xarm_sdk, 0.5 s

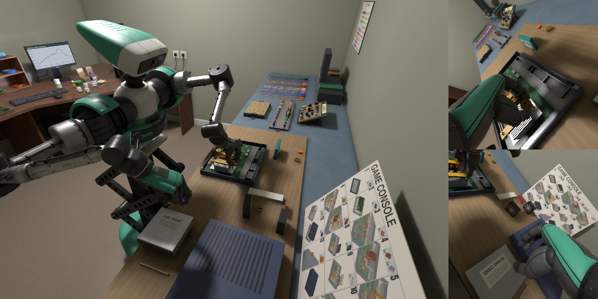R 398 -324 163, 0 0 -100, 91 42 0, 32, tips 15 23 125, 23 71 126, 6 70 126, -10 40 66, -22 39 60. L 467 23 75, -1 1 -100, -30 -95 -1, 17, tips 15 -31 125, 24 -63 126, 6 -62 125, -10 -40 61, -21 -39 55. Base. Camera 698 -702 644, -29 78 -55, 94 34 -1
right.set_servo_cartesian([398.0, -323.9, 163.1, 179.8, 0.1, 114.6])
right.set_gripper_position(284)
right.move_thumb(15.2, 23.3, 124.6)
right.move_index(23.3, 70.7, 125.9)
right.move_middle(5.8, 70.1, 125.5)
right.move_ring(-9.9, 40.1, 66.4)
right.move_little(-21.6, 38.8, 59.6)
left.set_servo_cartesian([467.4, 22.6, 75.4, -179.6, 0.6, -17.6])
left.set_gripper_position(147)
left.move_thumb(14.7, -31.1, 124.5)
left.move_index(24.5, -63.4, 125.7)
left.move_middle(6.2, -62.1, 125.2)
left.move_ring(-9.5, -39.9, 60.7)
left.move_little(-20.5, -39.1, 55.2)
base.move(0.0, 0.0, 0.0)

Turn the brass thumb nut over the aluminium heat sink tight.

right.set_servo_cartesian([397.9, -323.8, 163.2, 179.8, 0.1, 114.6])
right.set_gripper_position(281)
right.move_thumb(15.4, 23.4, 124.6)
right.move_index(23.3, 70.6, 125.9)
right.move_middle(5.8, 70.2, 125.5)
right.move_ring(-9.9, 40.0, 65.9)
right.move_little(-21.4, 38.7, 59.7)
left.set_servo_cartesian([465.8, 23.0, 76.0, -180.1, 0.3, -54.3])
left.set_gripper_position(17)
left.move_thumb(16.4, -44.2, 121.0)
left.move_index(22.5, -55.2, 123.7)
left.move_middle(6.2, -56.5, 123.0)
left.move_ring(-9.5, -40.9, 57.3)
left.move_little(-21.1, -40.1, 51.8)
